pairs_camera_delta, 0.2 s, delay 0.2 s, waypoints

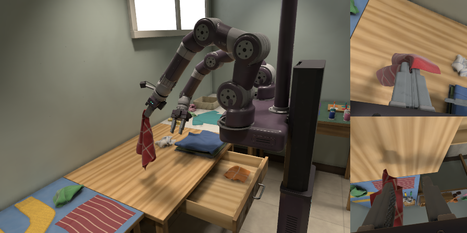R 7 83 1299, -25 91 -32, 89 9 -45, 41. L -132 -14 1126, -47 63 61, 42 -45 79, 2. Base. Camera 1485, -7 -94 -32

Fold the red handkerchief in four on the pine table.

R: position x=-18 y=+0 z=-18 rotation rx=+0.0 ry=+0.8 rz=+0.2 grip=-3 | L: position x=+11 y=+2 z=-10 rotation rx=-0.2 ry=-0.5 rz=-0.7 grip=+3 | base forward=+0 left=+0 turn_left=+0.0
